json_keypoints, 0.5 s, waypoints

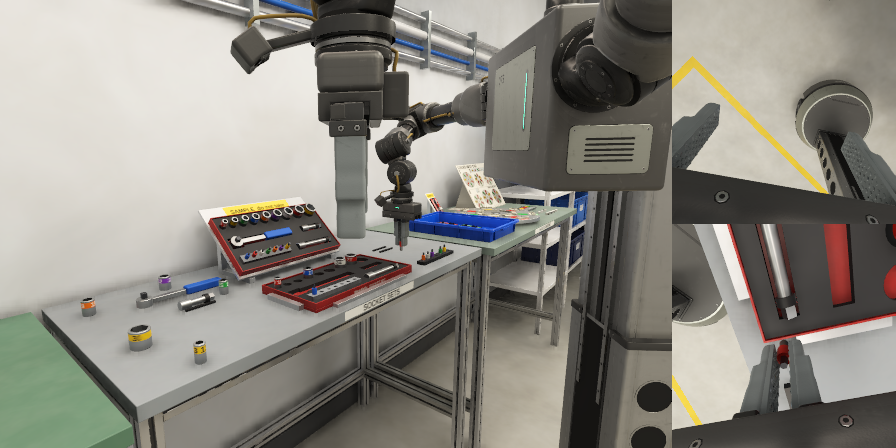R 310 -382 975, 0 0 -100, 79 -61 0, 11. L 412 469 1202, 0 0 -100, 0 -100 0, 110. Base. Camera 395 821 1255, 9 -98 -18, -100 -9 -2
{"right": {"points": [310.1, -381.2, 1095.2, 297.6, -372.4, 975.2, 322.0, -391.0, 975.2]}, "left": {"points": [411.7, 468.6, 1321.9, 411.6, 403.8, 1201.8, 411.6, 533.8, 1202.0]}, "base": [0.0, 0.0, 0.000]}

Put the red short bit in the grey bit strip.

{"right": {"points": [436.5, -225.3, 1096.1, 428.4, -219.4, 976.1, 444.3, -231.6, 976.1]}, "left": {"points": [411.5, 469.5, 1321.8, 411.3, 404.5, 1201.8, 411.3, 534.5, 1201.8]}, "base": [0.1, 0.0, 0.000]}
